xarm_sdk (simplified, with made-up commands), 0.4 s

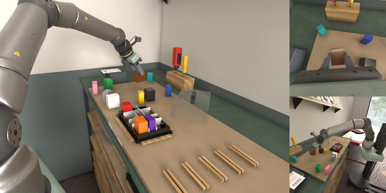R 717 318 126, 56 -5 -83, -9 -100 0, 39. Base. Camera 37 -386 401, 66 64 -39, 70 -71 1
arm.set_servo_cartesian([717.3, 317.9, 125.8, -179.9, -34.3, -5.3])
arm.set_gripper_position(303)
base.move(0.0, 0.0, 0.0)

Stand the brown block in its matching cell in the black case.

arm.set_servo_cartesian([653.3, 233.7, 139.6, -179.6, -33.8, 19.5])
arm.set_gripper_position(0)
base.move(0.1, 0.0, 0.0)
